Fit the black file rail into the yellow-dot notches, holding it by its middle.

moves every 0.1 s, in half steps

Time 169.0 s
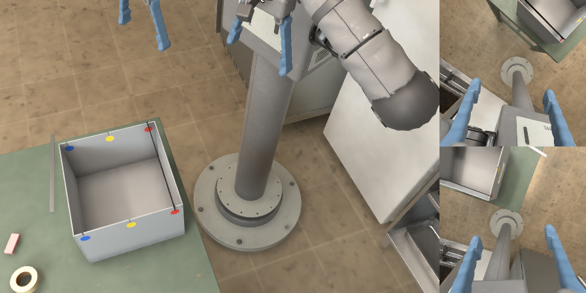C555 R462665447500600500425500566124e424620519 L527648412500600500424500566124e579619358

L500500500500500500460
L488508495500494500460e500498500
L469520486500486500460e498498500
L445536475500476500500
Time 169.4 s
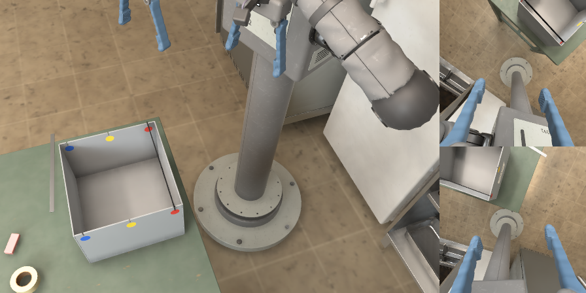C555 R462665447500600500425500566124e424620519 L524650411500600500421500562095e579618358

L424550466500468500460
L412560461500464502460
L407566457500462502460
L407568457498462502460
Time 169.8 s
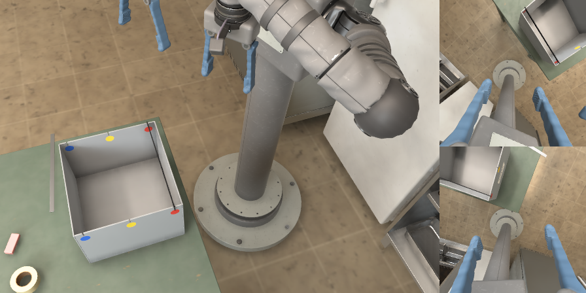C555 R462665447500600500425500566124e424620519 L511658405501600501411500547084e573623357

L407572457498462502500
L408574459498462502460
L412576459500460502460
L414580461500460502463
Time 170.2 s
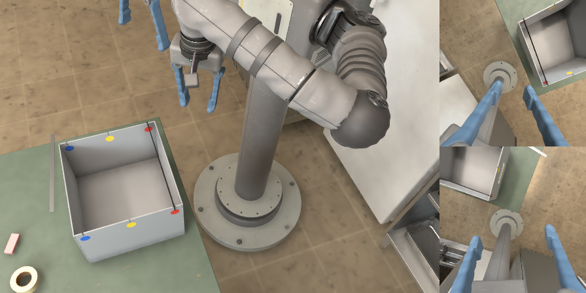C555 R462665447500600500425500566124e424620519 L494672397501600501402501522044e564630357

L418582463498460502500e450560501
L420588464498462502500
L424592466498462502500
L432598468498462502500
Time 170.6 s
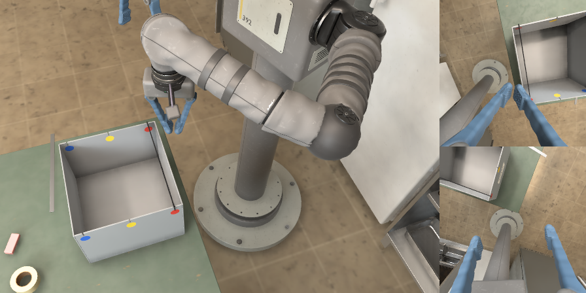C555 R462665447500600500425500566124e424620519 L480688391501600501400501499004e555640357

L440604473498462502500
L453602479498460502500
L467594486500460502500
L481574491500466502500
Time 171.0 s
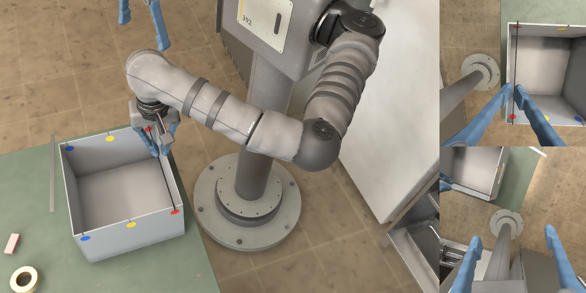C555 R462665447500600500425500566124e424620519 L473705388501600500403501476004e549651358

L492552496498474502500e498548498
L496528498498484502500
L498512500
hold
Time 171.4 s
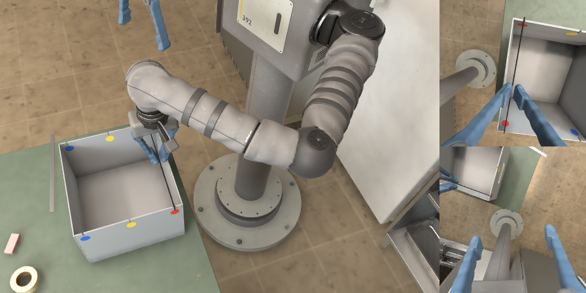C555 R462665447500600500425500566124e424620519 L472710387500600500406500467004e549657358

hold
L500502500
L500508500
L502516500
L502520500
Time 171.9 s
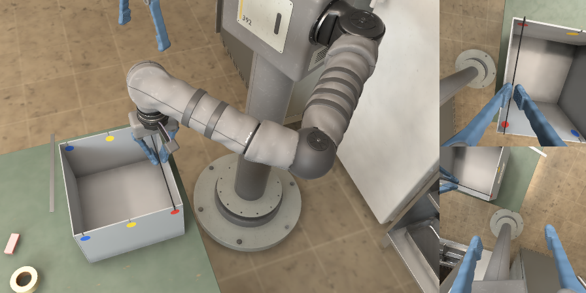C555 R462665447500600500425500566124e424620519 L472711387500600500406500467004e549658358

L502522500
L500520500
L500518500
L500514500
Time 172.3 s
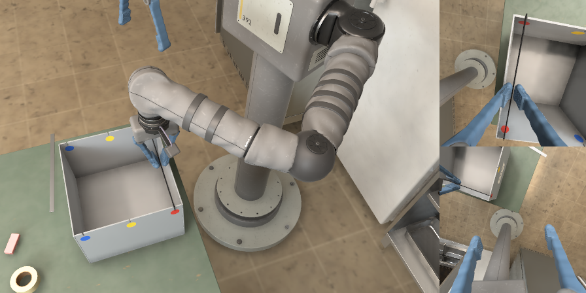C555 R462665447500600500425500566124e424620519 L472714387500600500406500467004e549660358

L500510500
L500506500
hold
L500502500502498500495
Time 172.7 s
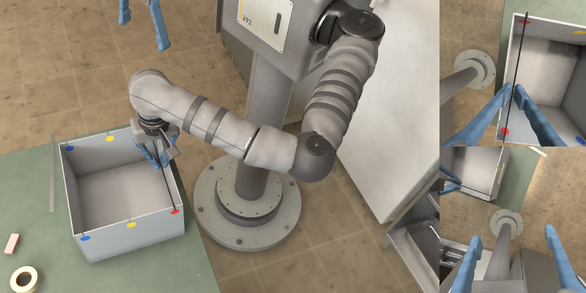C555 R462665447500600500425500566124e424620519 L472715387500600500406500467004e550661358

hold
hold
hold
hold
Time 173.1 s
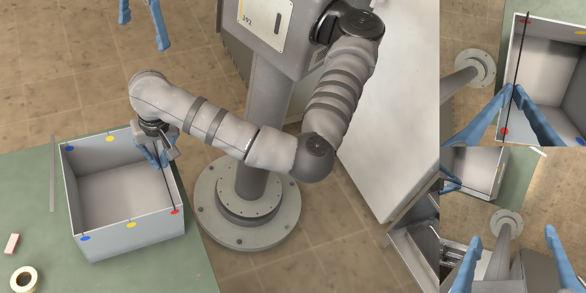C555 R462665447500600500425500566124e424620519 L472716387500600501406500466001e550661358

hold
hold
L500492500
L500486500
L500476502
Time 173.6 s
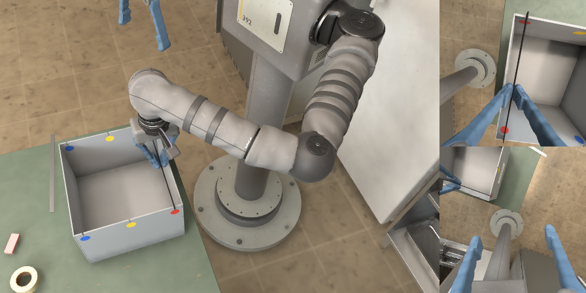C555 R462665447500600500425500566124e424620519 L472715387500600500406500466000e550660358

L498470500
L494470498
L484472495
L465480488
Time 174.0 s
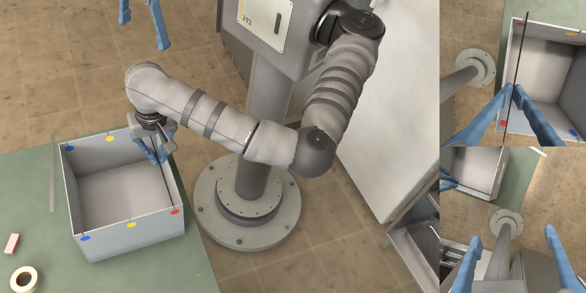C555 R462665447500600500425500566124e424620519 L471709387500600501406500466000e549657358

L445484481
L424490474498502502500
L414496471
L414504471
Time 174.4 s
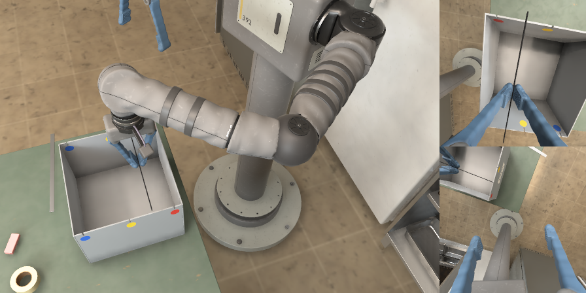C555 R462665447500600500425500566124e424620519 L458708383500600501406500467000e540654363

L420510472e438502542
L439514479
L459514486
L480512493
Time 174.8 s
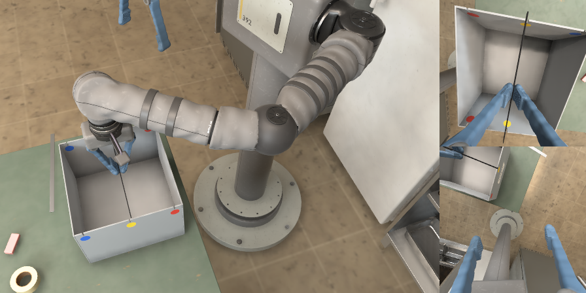C555 R462665447500600500425500566124e424620519 L448710379500600500406500467000e531654369

L492510496
hold
hold
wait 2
L500504498
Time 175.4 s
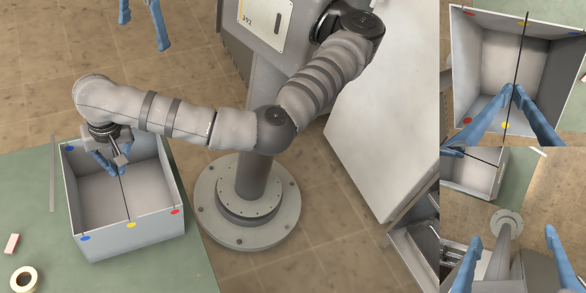C555 R462665447500600500425500566124e424620519 L448711379499600500406499467000e531655369

L500508498502500498500
L500510498
L500510500
L500512500
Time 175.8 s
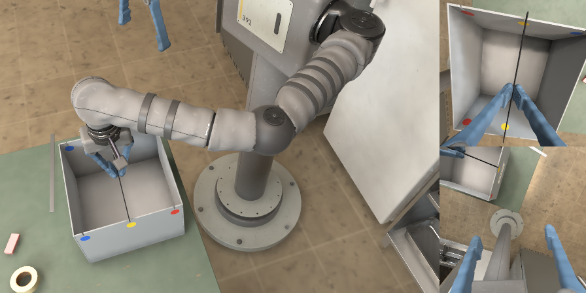C555 R462665447500600500425500566124e424620519 L448713379500600501406500467000e530655369

L500512500
L500514500
L500512500
L500512500
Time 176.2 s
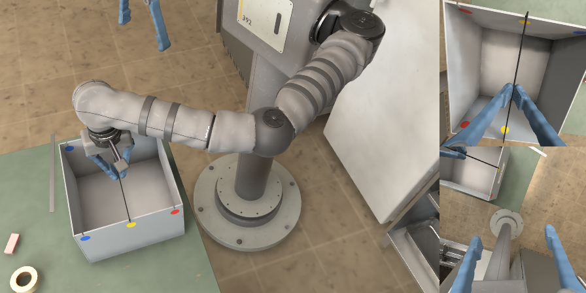C555 R462665447500600500425500566124e424620519 L448715379500600501406500467000e530657369

L500510500
hold
hold
L500504500500500500518
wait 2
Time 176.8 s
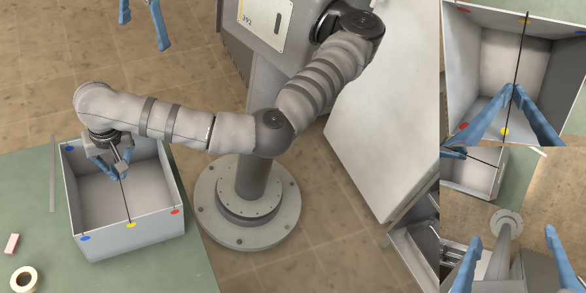C555 R462665447500600500425500566124e424620519 L448716379500600501406500467000e531657369

hold
hold
hold
L500498500
L500486500
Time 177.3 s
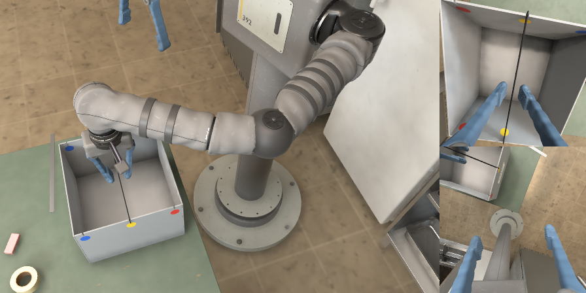C555 R462665447500600500425500566124e424620519 L448716379500600501406500467024e531658369

L500470500500500500540
L500442500500500500540
L500418500500500500540
L500402500500500500540
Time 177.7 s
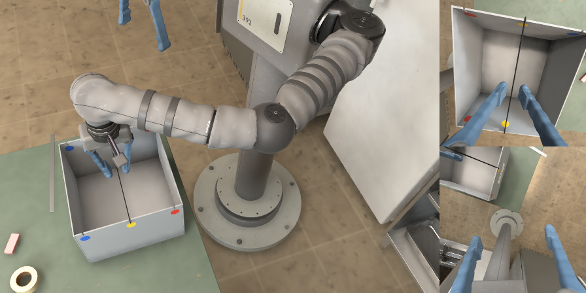C555 R462665447500600500425500566124e424620519 L448708379500600501406500467024e530652370

L500400500500500500540
L500418500500500500540e495452512
L500440498500500500540
L500466500500500498540
